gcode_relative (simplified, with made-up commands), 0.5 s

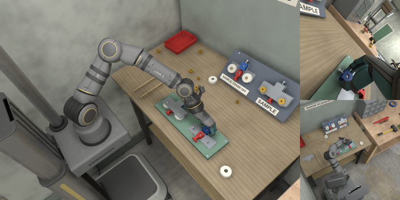R 440 -304 32, 0 0 -100, 2 -100 0, 30, tips 13 17 104, 17 59 105, 3 59 105. Base. Camera 70 -662 891, 25 59 -77, 80 -57 -17

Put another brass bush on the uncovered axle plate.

G91 G1 X4.4 Y5.6 Z39.2 A0.0 B0.0 C0.0 S38.6
M100 (thumb) -0.1 -2.0 0.0
M100 (index) 0.0 5.1 0.1
M100 (middle) 0.1 4.6 0.0
